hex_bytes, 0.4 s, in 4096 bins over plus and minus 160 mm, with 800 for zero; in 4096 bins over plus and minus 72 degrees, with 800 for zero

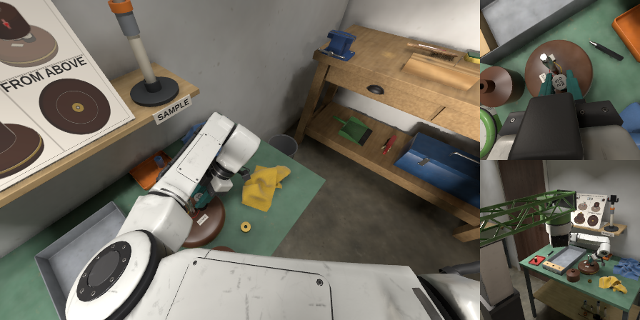R -123 522 243, -57 76 -30, -46 0 89, 26. Base. Head -40 53. Camera 632, 0 80 60, 100 0 0

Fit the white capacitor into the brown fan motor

787804896800800800D85800800800800800
